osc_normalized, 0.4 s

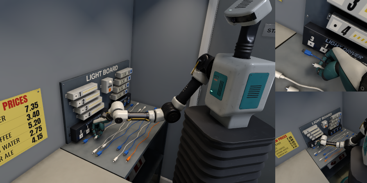R 583 -319 21, 16 20 -97, 76 -64 -1, 0, tips 16 36 123, 16 59 123, 7 44 69, -10 40 61, -21 40 55. Base. Camera 594 624 701, -24 -90 -38, -97 23 6

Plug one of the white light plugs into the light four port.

[-0.098, -0.087, 0.148, 0.014, 0.002, 0.013, 0.88, -0.005, -0.048, 0.010, -0.008, 0.039, 0.011, 0.001, 0.001, 0.003, 0.002, 0.003, -0.001, -0.004, 0.000, 0.006, 0.000, 0.000, 0.000]
